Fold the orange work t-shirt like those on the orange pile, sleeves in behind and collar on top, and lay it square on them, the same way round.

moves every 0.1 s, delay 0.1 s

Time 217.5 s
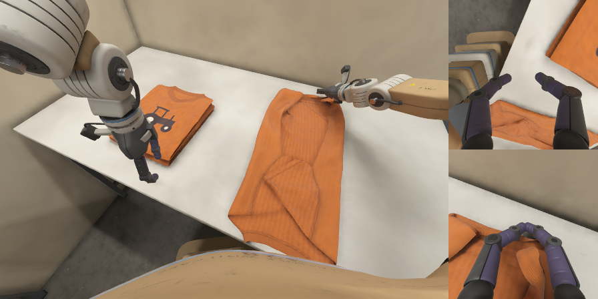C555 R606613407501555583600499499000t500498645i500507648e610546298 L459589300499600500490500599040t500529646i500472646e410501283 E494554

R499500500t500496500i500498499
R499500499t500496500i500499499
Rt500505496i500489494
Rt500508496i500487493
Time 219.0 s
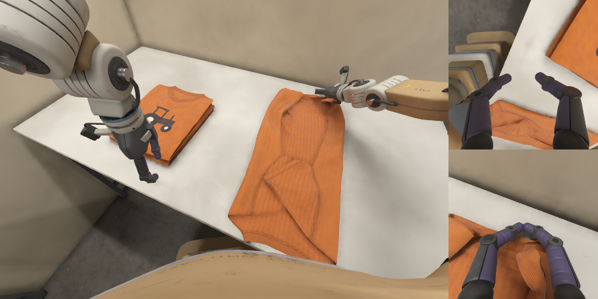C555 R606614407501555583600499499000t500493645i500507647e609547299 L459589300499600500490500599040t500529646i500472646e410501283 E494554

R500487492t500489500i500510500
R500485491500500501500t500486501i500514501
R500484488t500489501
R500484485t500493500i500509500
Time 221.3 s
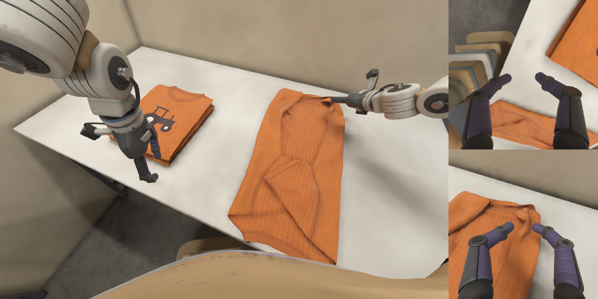C555 R609602378505560580600500494030t500476646i500523647e631534278 L459589300499600500490500599040t500529646i500472646e410501283 E494554

hold
hold
R496497496499502501500t500495500i500505500 L500499499
R492496493498504502500 L500500500
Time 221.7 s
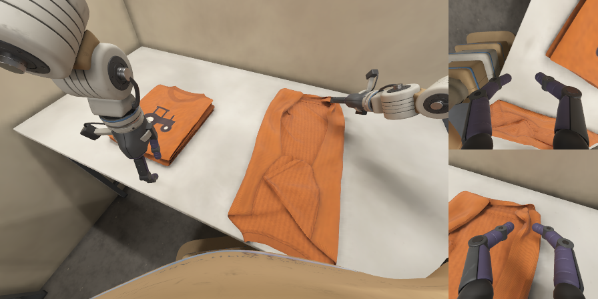C555 R609602378505560580600500493030t500476646i500523647e631534278 L459589300499600500490500599040t500529646i500472646e410501283 E494554

R488494490496506503500 L501501501
R486494488495508504500 L502502502
R483492486494510505500 L502502502
R480492484493511506500 L502502502
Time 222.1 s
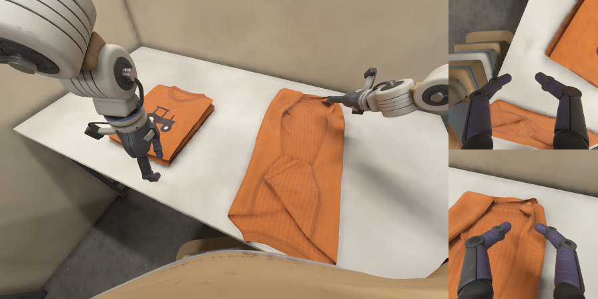C555 R604601374509565575599505484040t500471646i500528647e630532279 L460590301499600500490500599040t500529646i500472646e411501284 E494554

R479491482493512506500 L503502503
R479490482493513506500 L503502503
R479490482493514506500 L503502503
R479491482492513506500 L503502503
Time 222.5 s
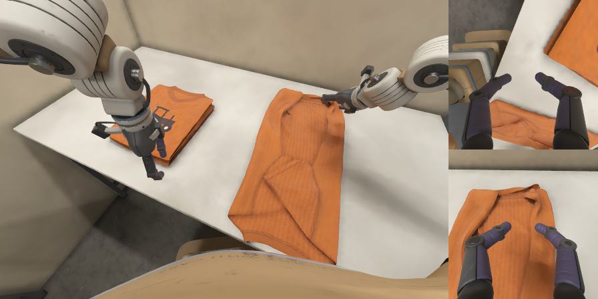C555 R595598366515573567593512466040t500471646i500528647e625527285 L461592302499600500490500599040t500529646i500472646e413502285 E494554

R478491481492513507500 L503502503
R478491481492513507500 L503502503
R478491482492513506500e475481516 L504503503
R477492481492513506500e473477514 L503503503
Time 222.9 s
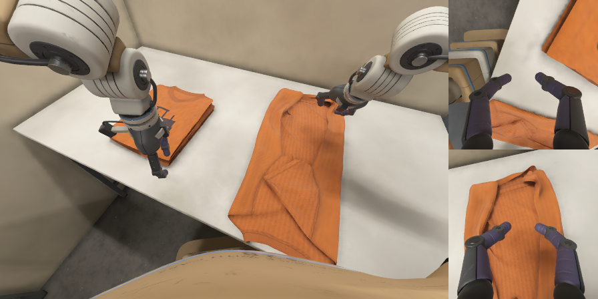C555 R587595359518581556584517448040t500471646i500528647e617522292 L463593304499600500490500599040t500529646i500472646e415503286 E494554

R476493481492513506500e473476511 L503502503
R476494480492513506500e473477509 L503502503500500499500
R473496479493513506500e472479508 L503502503
R471498479493513507500e472484508 L503502503
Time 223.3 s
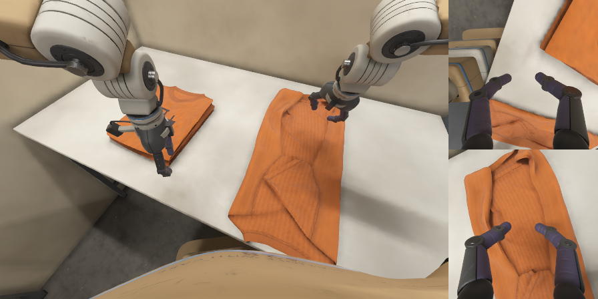C555 R577593350520588543571517432040t500471646i500528647e606512296 L464595306500600500490500599040t500529646i500472646e417505287 E494554

R470500478492513507500e474487507 L503503503
R469501478492512507500e475491507 L504502503
R467503477493512507500e473493507 L504502503
R467503477493513507500e476494506 L503502502
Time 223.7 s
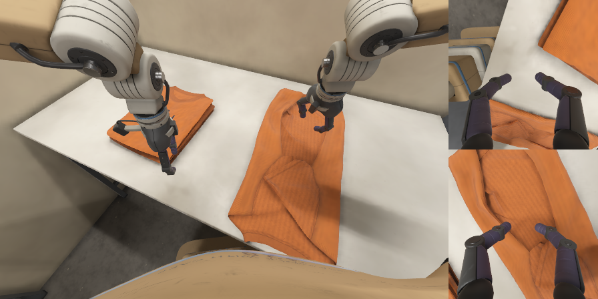C555 R564594341517594530556516418040t500471646i500528647e595505299 L466596308500600500490500599040t500529646i500472646e419506288 E494554

R467503477493513507500e479499506 L503502503
R467503477493512507500 L503503503
R468504478492512507500 L503503503
R468503478492512507500 L504502503
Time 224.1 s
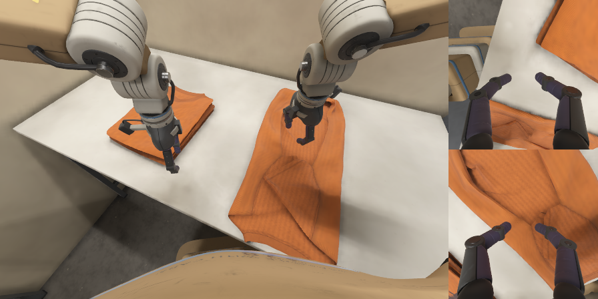C555 R550596331512598518538512408040t500471646i500528647e587504301 L468597310500600500490500599040t500529646i500472646e422507289 E494554

R469503478493512506500 L503502503
R469503478494512506500 L503502503
R473503481494510506500 L503501502
R477503483494509506500 L503501501
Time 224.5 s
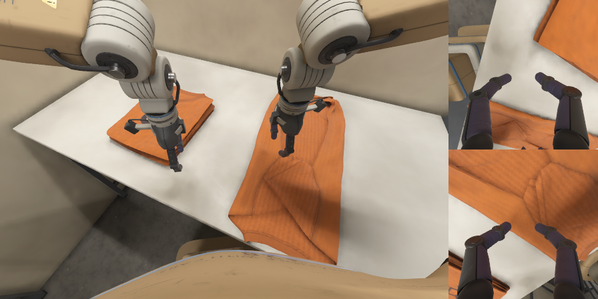C555 R537598322505600506521505402040t500471646i500528647e581506303 L469599312500600500490500599040t500529646i500472646e424508290 E494554

R482501487496507504500 L502501501
R486500489497505503500 L501500501
R492500493
L500499499
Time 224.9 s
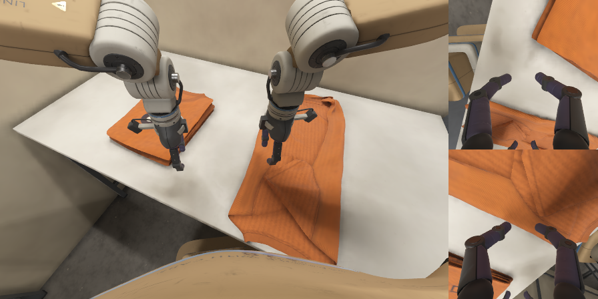C555 R530599317500600500511500401040t500471646i500528647e578509305 L470599312500600500490500599040t500529646i500472646e425509290 E494554

hold
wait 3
R501499499
hold
hold
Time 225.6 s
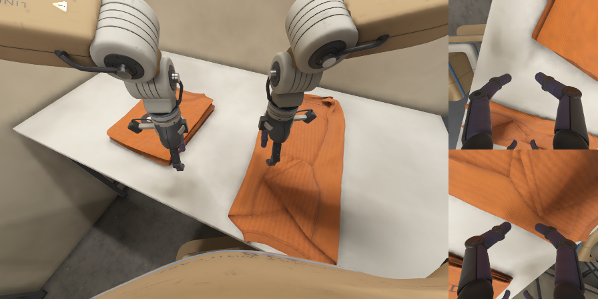C555 R530599317500600500511500401040t500471646i500528647e578509305 L470600313500600500490500599040t500529646i500472646e425509290 E494554

hold
B499500497
B496500486
B491499471
B486499457
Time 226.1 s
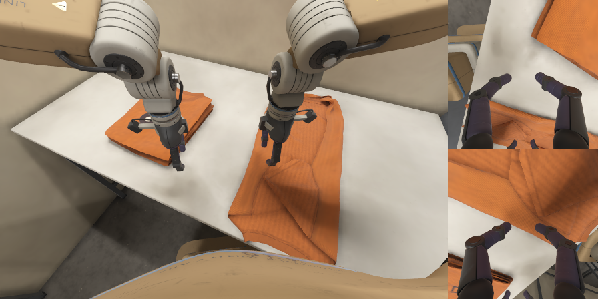C555 R530599317500600500511500401040t500471646i500528647e579509305 L470600312500600500490500599040t500529646i500472646e425509290 E494554

B481499444
B479499436
B476499428
B476500427
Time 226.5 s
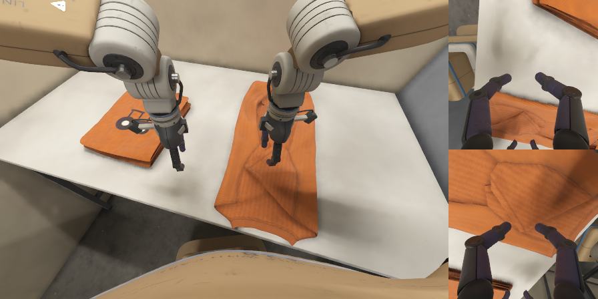C555 R530599317500600500511500401040t500471646i500528647e579509305 L470599312500600500490500599040t500529646i500472646e425508290 E494554

B476500427
B478499433
B481499442
B486499455
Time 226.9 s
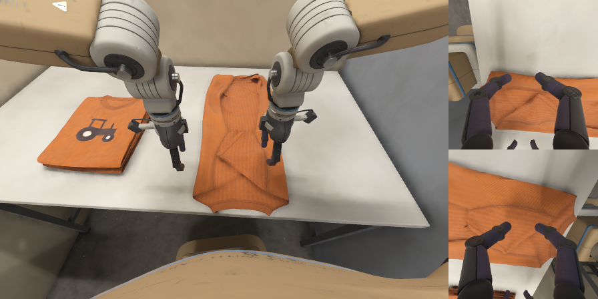C555 R530599317500600500511500401040t500471646i500528647e578509305 L470600313500600500490500599040t500529646i500472646e425509290 E494554

B490500469
B495500485
hold
hold
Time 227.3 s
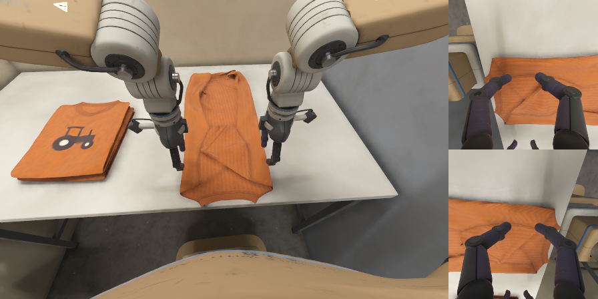C555 R530599317500600500511500401040t500471646i500528647e578509306 L470600313500600500490500599040t500529646i500472646e425509291 E494554

hold
hold
R500502498 L500502498
R499507498 L500507498
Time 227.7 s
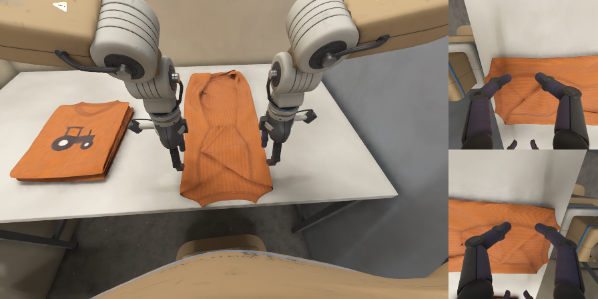C555 R530599317500600500511500401040t500471646i500528647e578509305 L470600312500600500490500599040t500529646i500472646e425509290 E494554

R499512498 L501512499
R499515499 L501515499
R499518498 L502518498
R499519498 L502519498
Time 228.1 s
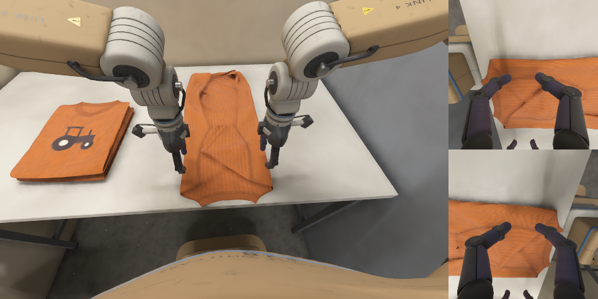C555 R530604317500600500511500401040t500471646i500528647e578513306 L471605312500600500490500599040t500529646i500472646e426512291 E494554

R499518498 L502518498
R498517498 L501516498
R499513498 L501512498
R499509498 L501509499
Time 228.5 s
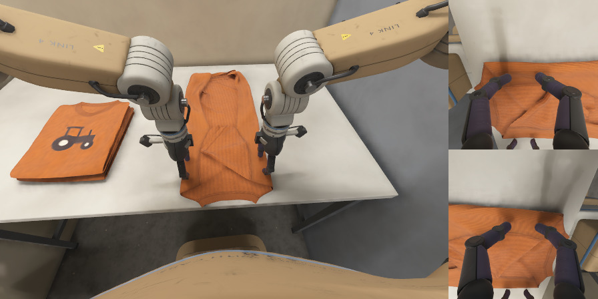C555 R529613317500600500511500401040t500471646i500528647e576518308 L472613312500600500490500599040t500529646i500472646e427517293 E494554

R499504499 L500505499
hold
hold
hold
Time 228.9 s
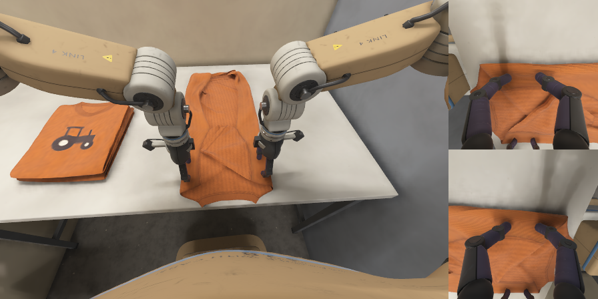C555 R529616316500600500511500401040t500471646i500528647e576520309 L472616312500600500490500599040t500529646i500472646e428519294 E494554

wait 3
R500499499
R500500499 L500500499
hold
L500500498
R500500499 L499500498
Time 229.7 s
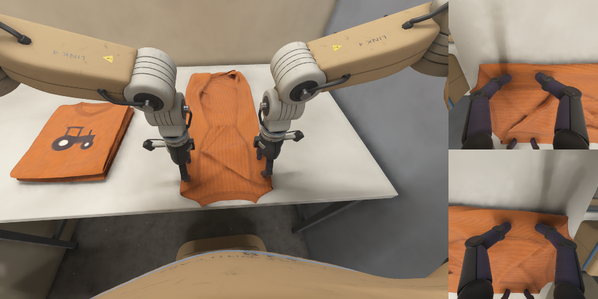C555 R529616316500600500511500401040t500471646i500528647e576521309 L472616312500600500490500599040t500529646i500472646e428520294 E494554

hold
L500500499
R500499499 L500500499
R500500498
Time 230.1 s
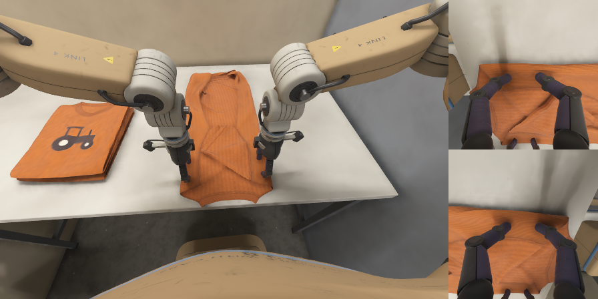C555 R529616317500600500511500401040t500471646i500528647e576521309 L472616312500600500490500599040t500529646i500472646e428520294 E494554

L499500499
R500500499
hold
L500499499
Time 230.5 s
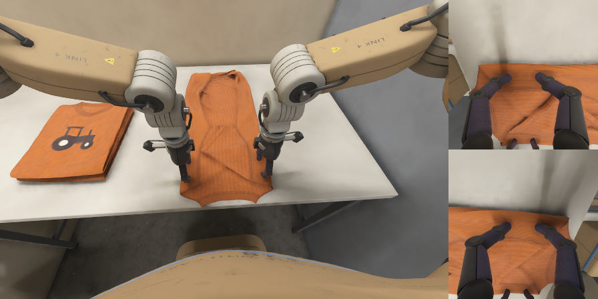C555 R529617316500600500511500401040t500471646i500528647e576521309 L472617312500600500490500599040t500529646i500472646e428520294 E494554

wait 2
Ri500500499 L500499498
R499499497 L500500497
R500499496 L500500496
R500500494 L500500494
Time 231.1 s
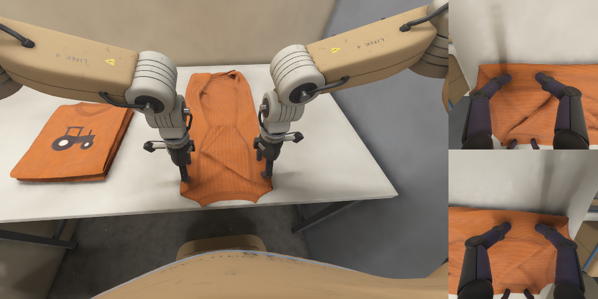C555 R529617316500600500511500401040t500471646i500528646e576521309 L472617312500600500490500599040t500529646i500472646e428520294 E494554

R500500492 L500499492
R500500490 L500500490
R501499490t500501500i500501501 L500500490
R501499490 L500500490
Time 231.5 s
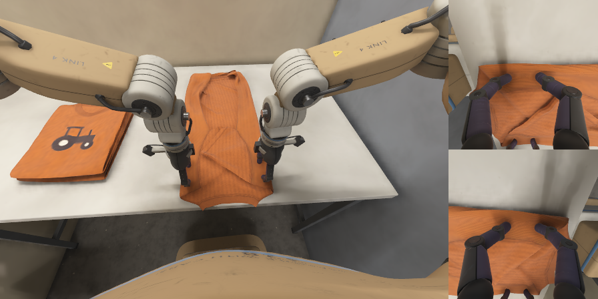C555 R529617313500600500511500401040t500471646i500527646e576521309 L472618309500600500489500599040t500529646i500472646e427521294 E494554

R500500490501500500500 L501500490
R500500491 L501500491t500499500
R500499493 L500499493
R500499495 L499499495
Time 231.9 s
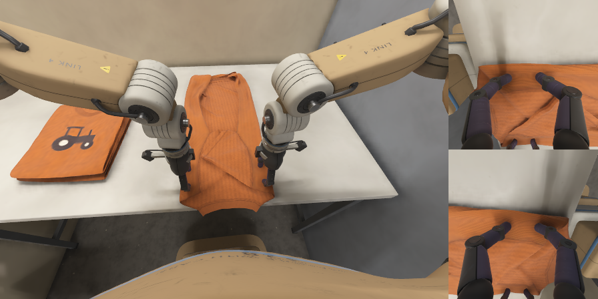C555 R530617310500600501511501401039t500471646i500527646e576522309 L472618305500600500490500599040t500529646i500473646e427521294 E494554

R500500497i500502501 L500500497500499500500i500499501
L500500498
hold
Rt500501500
Ri500503501
Li500498500
hold
Ri500503500
Li500497501
Ri500504500
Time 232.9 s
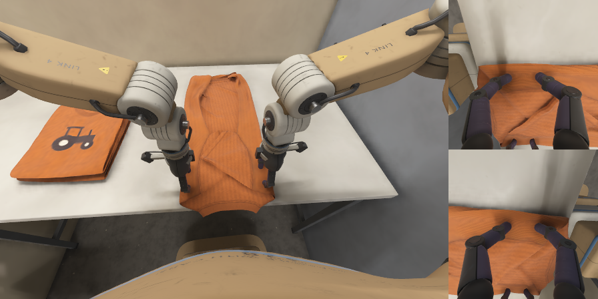C555 R530617309500600501511501401039t500472646i500527647e576522309 L472618305500600500489500599040t500529646i500473646e427521294 E494554

R500499498
R500499497 L500500497
R500500495 L500500495
R500500493i500501501 L500500492
R500499490 L500500490
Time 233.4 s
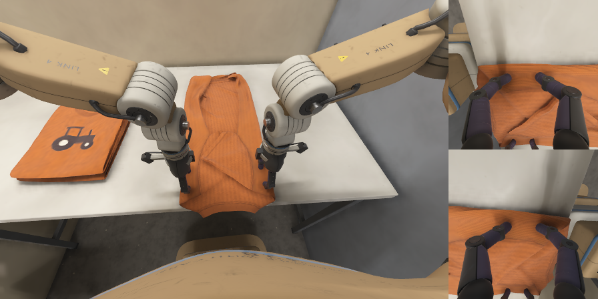C555 R530617308500600501511501401041t500472646i500529646e576522309 L473618304500600500489500599040t500529646i500472647e427521294 E494554

R501499488 L500500488
R501500488499501499500 L501500487500501500500
R501500488 L501500487
R500499487i500501500 L501500487
